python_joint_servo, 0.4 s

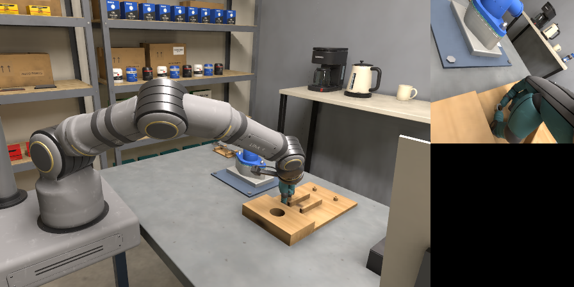R joints 62 61 48 78 -12 36 -59, 562 -200 828, 0 0 -100, 89 46 0, 4, tips 14 26 90, 15 49 91, 6 37 60. Torso joints 513. Base. Camera -43 -661 1266, 57 75 -34, 80 -60 2
arm.servo_j([1.083, 1.061, 0.833, 1.354, -0.201, 0.624, -1.028])
arm.gripper.move(0.004)
arm.move_thumb(0.014, 0.026, 0.090)
arm.move_index(0.015, 0.049, 0.091)
arm.move_middle(0.006, 0.037, 0.060)
torso.move(0.513)
base.move(0.000, 0.000, 0.000)

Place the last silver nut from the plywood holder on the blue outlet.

arm.servo_j([1.091, 1.019, 0.847, 1.357, -0.189, 0.657, -1.013])
arm.gripper.move(0.000)
arm.move_thumb(0.015, 0.029, 0.089)
arm.move_index(0.016, 0.047, 0.090)
arm.move_middle(0.006, 0.037, 0.056)
